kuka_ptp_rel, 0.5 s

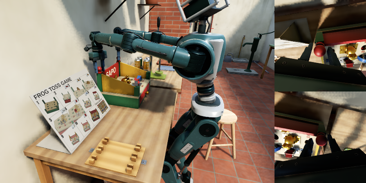R joints 95 22 -84 39 -93 98 -10, 635 -256 244, 0 1 -100, 46 -89 0, 46. L joints 102 0 -111 31 -65 91 11, 619 76 236, -3 -1 -100, -31 -95 1, 46. Torso joints 408. Base. Camera 44 1018 563, 29 -87 -40, -95 -32 1

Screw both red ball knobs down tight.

R: PTP_REL {A1 0.18, A2 -0.32, A3 -0.36, A4 -1.25, A5 0.50, A6 0.29, A7 -61.31}
L: PTP_REL {A1 2.02, A2 0.59, A3 -5.64, A4 2.49, A5 5.91, A6 -3.26, A7 60.38}
